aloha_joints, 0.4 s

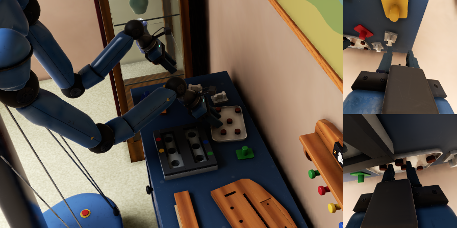R joints -26 25 78 -22 -71 -145, 673 -14 29, 62 -8 -78, 13 99 0, 32. L joints 11 9 118 12 -94 163, 568 264 106, 57 -10 -82, 17 98 0, 37. Torso joints 614. Base. Camera 336 -1272 1198, 10 75 -65, 98 -20 -8
[0.194, 0.158, 2.068, 0.209, -1.644, 2.851, 0.39, -0.451, 0.438, 1.370, -0.376, -1.236, -2.536, 0.34, 0.614, 0.000, 0.000, 0.000]

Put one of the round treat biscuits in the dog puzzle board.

[0.194, 0.158, 2.068, 0.209, -1.644, 2.851, 0.39, -0.451, 0.438, 1.368, -0.376, -1.235, -2.535, 0.19, 0.614, 0.000, 0.000, 0.000]
